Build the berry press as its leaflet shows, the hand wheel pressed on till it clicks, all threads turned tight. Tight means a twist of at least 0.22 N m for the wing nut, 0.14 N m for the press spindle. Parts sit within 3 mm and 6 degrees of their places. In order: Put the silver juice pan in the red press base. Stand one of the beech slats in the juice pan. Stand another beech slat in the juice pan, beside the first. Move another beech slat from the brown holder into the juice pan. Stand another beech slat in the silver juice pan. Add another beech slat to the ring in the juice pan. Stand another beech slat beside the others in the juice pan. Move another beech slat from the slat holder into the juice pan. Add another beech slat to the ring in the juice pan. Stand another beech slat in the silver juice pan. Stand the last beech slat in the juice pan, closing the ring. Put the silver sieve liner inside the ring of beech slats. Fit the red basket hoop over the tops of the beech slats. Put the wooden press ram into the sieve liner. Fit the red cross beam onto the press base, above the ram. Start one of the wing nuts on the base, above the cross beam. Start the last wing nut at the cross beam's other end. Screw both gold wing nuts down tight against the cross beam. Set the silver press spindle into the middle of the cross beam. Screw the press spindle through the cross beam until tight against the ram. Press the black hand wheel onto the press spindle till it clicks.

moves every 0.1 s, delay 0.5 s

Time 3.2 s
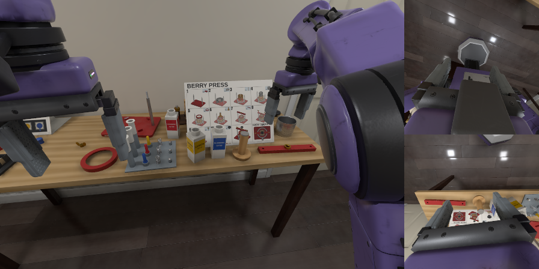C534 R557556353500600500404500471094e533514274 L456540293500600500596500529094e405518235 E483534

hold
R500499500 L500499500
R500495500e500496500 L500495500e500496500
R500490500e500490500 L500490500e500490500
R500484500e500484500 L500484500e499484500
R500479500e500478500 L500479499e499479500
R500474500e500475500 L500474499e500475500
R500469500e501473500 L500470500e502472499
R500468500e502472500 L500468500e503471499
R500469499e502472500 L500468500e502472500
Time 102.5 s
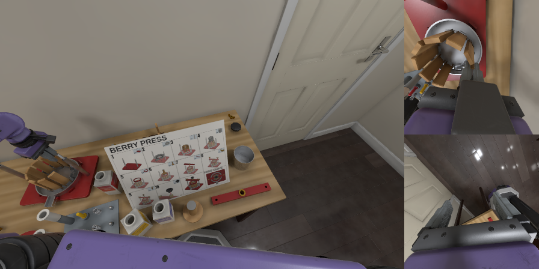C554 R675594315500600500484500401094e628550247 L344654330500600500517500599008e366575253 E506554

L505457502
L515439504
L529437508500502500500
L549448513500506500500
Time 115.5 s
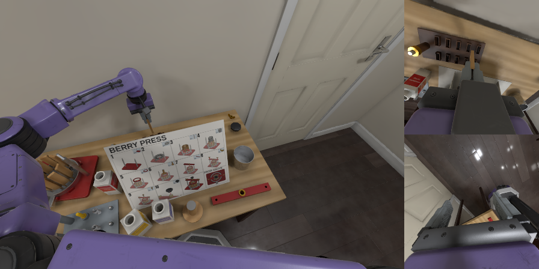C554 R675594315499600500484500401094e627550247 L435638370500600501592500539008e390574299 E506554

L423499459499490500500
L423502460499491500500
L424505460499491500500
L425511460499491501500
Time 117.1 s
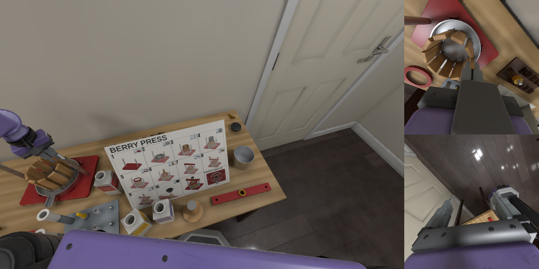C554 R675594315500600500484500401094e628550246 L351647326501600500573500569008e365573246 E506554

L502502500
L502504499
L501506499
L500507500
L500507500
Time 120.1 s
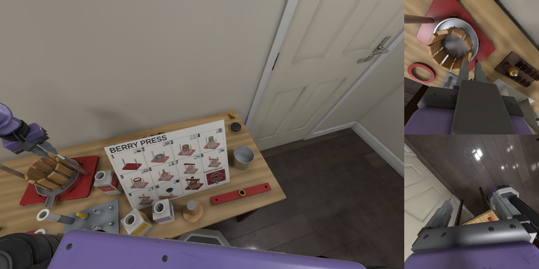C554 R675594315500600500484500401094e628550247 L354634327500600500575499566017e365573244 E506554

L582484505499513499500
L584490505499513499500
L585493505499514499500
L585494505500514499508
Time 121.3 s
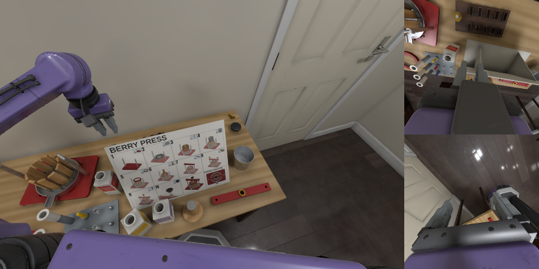C554 R675594315500600500484500401094e628550247 L426607331499600500596500529025e369569269 E506554

L585494504500514500500e563493549
L585494505500514499506e567494543
L585494505500515499500e572494537
L584495505500515499500e574495530
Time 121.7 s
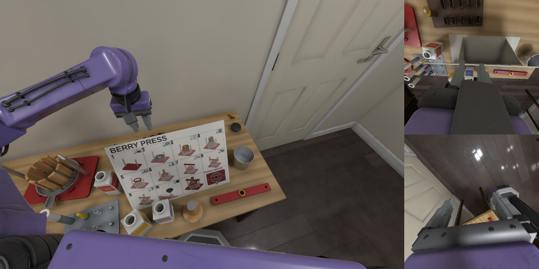C554 R675595315500600500484500401094e628550246 L454605333500600500599500512032e381567289 E506554

L584495505501514499500e576495523
L584498505501514499500e578499516
L584505505501514499500e581506510
L581517504500514499500e581514504
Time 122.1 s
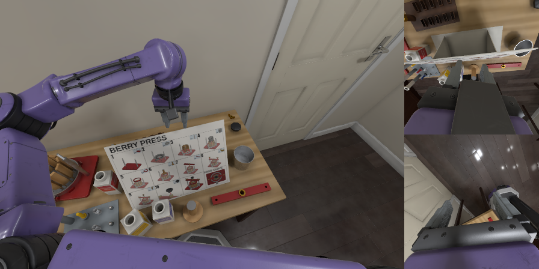C554 R675594315500600500484500401094e628550246 L481603335499600499600501496045e401564306 E506554

L575532504500513499500e574524498
L567546503500513499500e566533493
L555560503501513499500e555539490
L544570502501513499500e543544487
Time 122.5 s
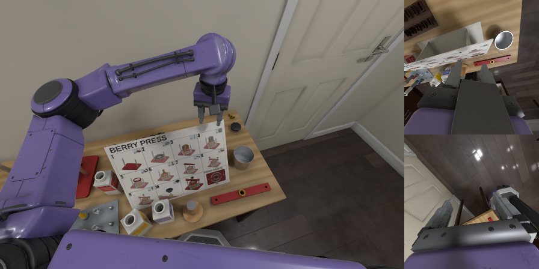C554 R675594315500600500484500401094e628550246 L508601337499600500598501480045e426562314 E506554

L532577502501512499500e532546486
L524580501501512499500e524544485
L516581500501511499500e519542485
L510576500501510499500e514537486
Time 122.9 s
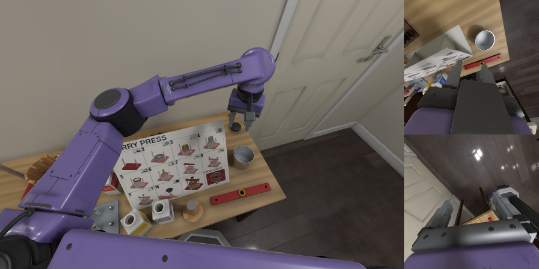C554 R675595315500600500484500401094e627550246 L532611338499600499594501465045e451568315 E506554

L505564500501508499500e510530488
L502547500501506499500
L500528500
hold
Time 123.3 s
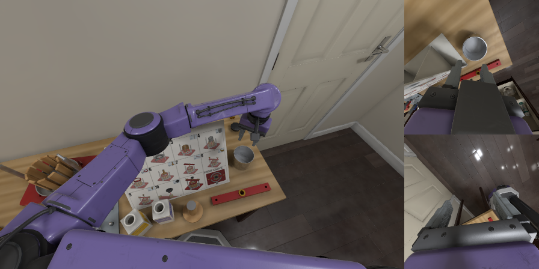C554 R675595315500600500484500401094e628550246 L543636339499600499588500453045e465582310 E506554

hold
hold
hold
L500509500
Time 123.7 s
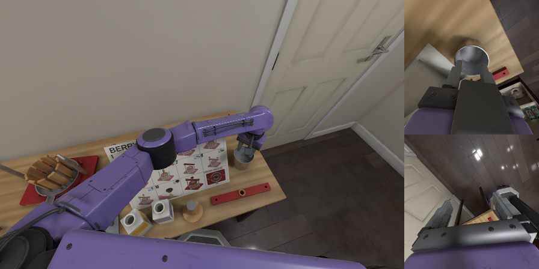C554 R675594315500600500484500401094e627550246 L545656339500600500584500445045e469592306 E506554

L500517499
L499521499499500500500
L499519499
L499513500
L500507500500500500520
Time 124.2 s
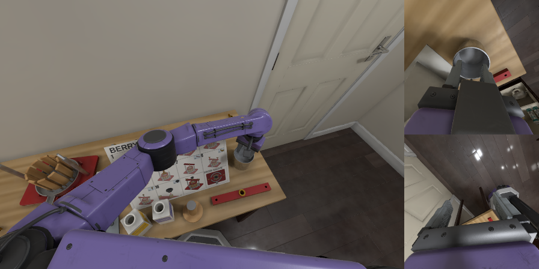C554 R675594315500600500484500401094e628550247 L545658339500600500583500445045e469593305 E506554

hold
hold
hold
hold
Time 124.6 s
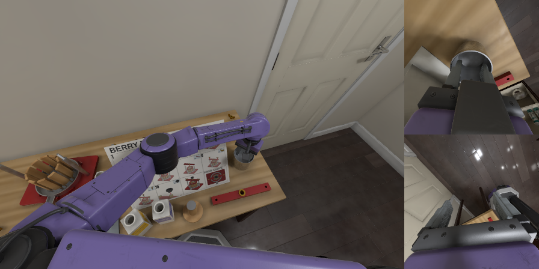C554 R675594315500600500484500401094e628550247 L545664338500600499583500445045e470595304 E506554

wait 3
L500497500
L499482500e495496504
L499462500e491488509
L498439500e487479513
L496425500e488468516
L494416500e487462515
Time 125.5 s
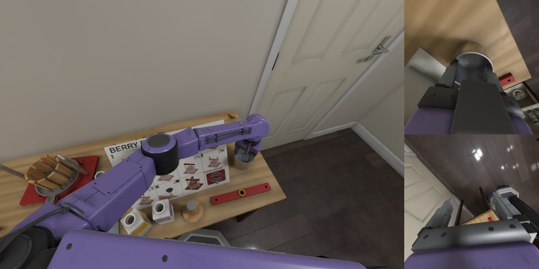C554 R675594315500600500484500401094e628550247 L545665338500600499583500445062e471596303 E506554

L492413500e488457513
L489413499e488456511
L485413498e487454510
L479415497e482455507
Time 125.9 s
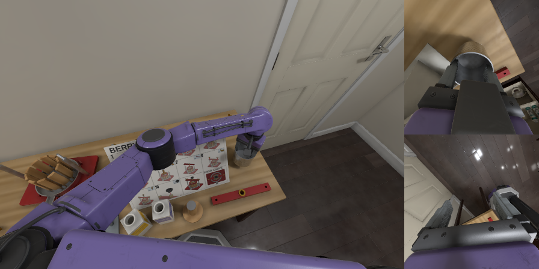C554 R675594315500600500484500401094e628550246 L545653338500600500583500445062e468593306 E506554

L474416497e478452505
L465419496e471451504
L457423496e464452503
L445435494e450459502
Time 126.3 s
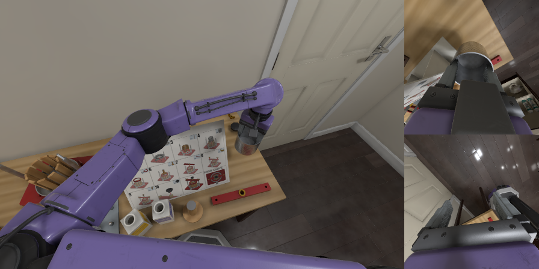C554 R675594315500600500484500401094e627550246 L543625338500600500583500445062e464580310 E506554

L434448493e440469501
L424467492e427480498
L417483492e422492495
L413498491e416502489
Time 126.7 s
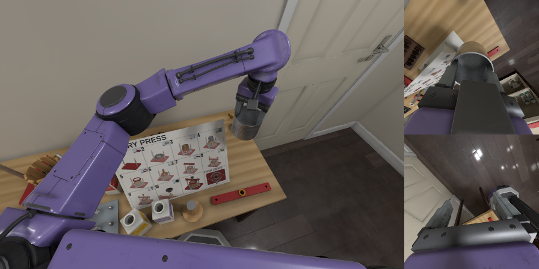C554 R675594315500600500484500401094e627550247 L534597337500600500583500445062e457564313 E506554

L412506490e417509483
L412510490e420512476
L413511490e423515469
L413511490e427517462
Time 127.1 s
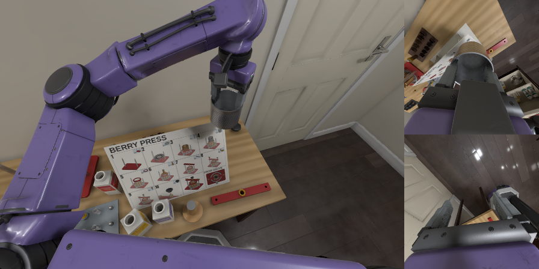C554 R675594315499600500484500401094e627550247 L512581335501600500583500445062e439553314 E506554

L413512490e432519456
L413512490e436519449
L413512490e441519443
L413512490e448518439
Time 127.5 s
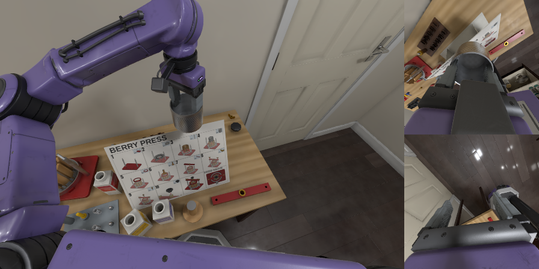C554 R675594315499600500484500401094e628550247 L484583332501600500583500445062e412555309 E506554

L413512490
L413512490
L413511490
L412511490
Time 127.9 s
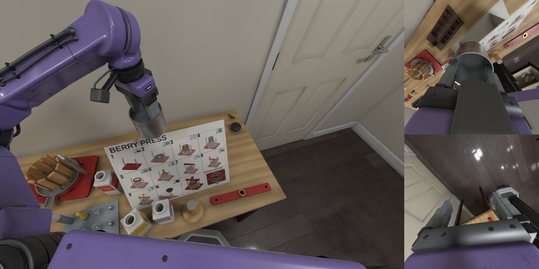C554 R675594315499600500484500401094e628550247 L456587329501600500583500445062e388562296 E506554

L412511490
L412512489
L412513489
L412513490
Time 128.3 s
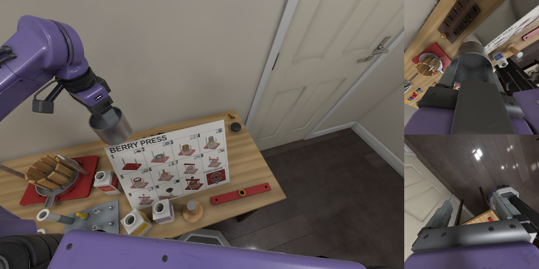C554 R675594315499600500484500401094e628550247 L427591326501600500583500444062e372567275 E506554

L413514490
L414519490
L416525490e500506477
L420535491e502505482
